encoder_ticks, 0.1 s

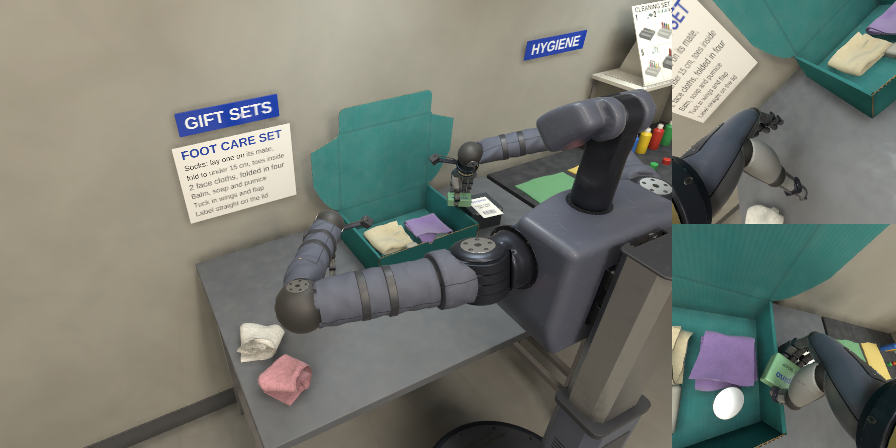R joints 95 32 -108 91 -117 78 -81, 613 -172 952, -9 6 -99, 83 -55 -11, 43, tips 15 20 124, 21 78 125, 4 78 125, -13 78 121, -27 76 109. L joints 76 78 -86 115 62 -51 37, 512 342 964, 0 1 -100, -99 16 0, 96, tips 15 13 123, 21 -106 124, 4 -106 125, -13 -107 121, -27 -101 104. Torso joints 721. Base. Camera -423 731 1809, 74 -33 -58, -43 -90 -3
3126,2408,820,3082,712,2931,1127,43,15,20,124,21,78,125,4,78,125,-13,78,121,-27,76,109,2916,2936,1067,3359,2748,1468,2469,96,15,13,123,21,-106,124,4,-106,125,-13,-107,121,-27,-101,104,721,0,0,2048

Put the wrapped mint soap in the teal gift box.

3125,2395,822,3085,710,2928,1121,28,15,40,119,21,65,123,4,72,124,-13,76,121,-28,74,109,2916,2937,1067,3359,2748,1469,2468,96,15,12,123,21,-106,124,4,-107,125,-13,-106,121,-28,-105,102,721,0,0,2048
